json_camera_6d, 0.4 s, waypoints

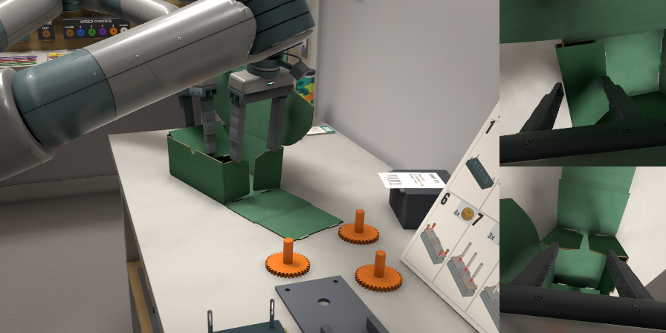R 9 -34 1195, -10 87 48, -77 24 -59, 84. L -111 -47 1345, 8 96 25, 61 15 -78, 70. Base. Camera 501, 1 -93 -36
{"right": {"position": [0.009, -0.034, 1.195], "rotation": [0.627, 0.427, -0.652, -0.773, 0.236, -0.589], "gripper": 0.084}, "left": {"position": [-0.111, -0.047, 1.345], "rotation": [0.788, -0.220, 0.576, 0.610, 0.150, -0.778], "gripper": 0.070}, "base": [0.000, 0.000, 0.000]}

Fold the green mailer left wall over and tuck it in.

{"right": {"position": [0.008, -0.026, 1.197], "rotation": [0.627, 0.423, -0.654, -0.773, 0.234, -0.590], "gripper": 0.085}, "left": {"position": [-0.108, -0.043, 1.352], "rotation": [0.783, -0.300, 0.545, 0.607, 0.173, -0.776], "gripper": 0.070}, "base": [0.000, 0.000, 0.000]}
